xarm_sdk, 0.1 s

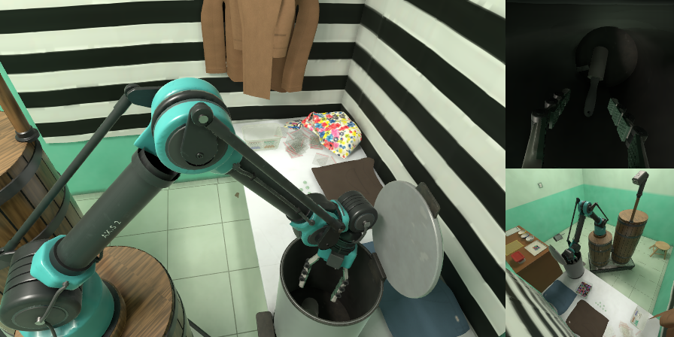R 614 381 249, -4 -36 -93, 97 21 -12, 75. Camera 704 -61 1104, -40 58 -71, 82 58 1
arm.set_servo_cartesian([614.1, 380.6, 248.9, -172.8, 19.7, 104.6])
arm.set_gripper_position(551)

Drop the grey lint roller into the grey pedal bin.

arm.set_servo_cartesian([613.9, 376.4, 282.3, -172.8, 19.7, 104.6])
